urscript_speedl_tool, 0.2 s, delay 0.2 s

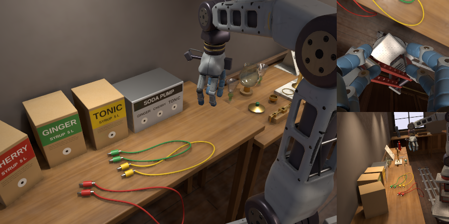R 132 476 746, 3 100 -1, 44 0 90, 48, tips 18 -37 147, 18 27 147, -18 28 147, -18 -28 147. Base. Camera 1682, 0 58 81, 100 0 0

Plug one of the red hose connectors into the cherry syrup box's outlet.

speedl(in_tool([0.176, -0.075, 0.075, -0.06, 0.01, -1.70]), a=5)
rq_move(211)
set_thumb([0.000, 0.030, -0.015])
set_index([0.000, -0.074, -0.025])
set_middle([0.000, -0.074, -0.025])
set_ring([0.000, 0.074, -0.025])
set_base([0.000, 0.000, 0.00])
